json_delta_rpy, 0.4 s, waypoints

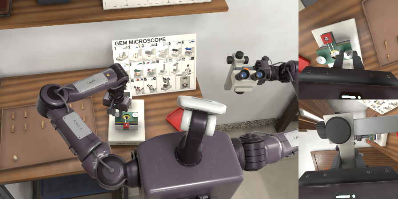R 483 -348 346, 15 99 0, 0 0 -100, 30. L 486 163 141, 0 0 -100, 47 88 0, 23. Base. Camera -357 224 1404, 58 -14 -81, -17 -98 4

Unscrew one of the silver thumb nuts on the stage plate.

{"right": {"position": {"x": -0.6, "y": 0.9, "z": 3.7}, "rotation": {"roll": -0.3, "pitch": 0.2, "yaw": 0.1}, "grip": 0.00}, "left": {"position": {"x": -1.0, "y": 1.2, "z": -0.7}, "rotation": {"roll": 0.0, "pitch": 0.0, "yaw": 55.0}, "grip": 0.00}, "base": {"forward": 0.3, "left": -0.4, "turn_left": 0.0}}
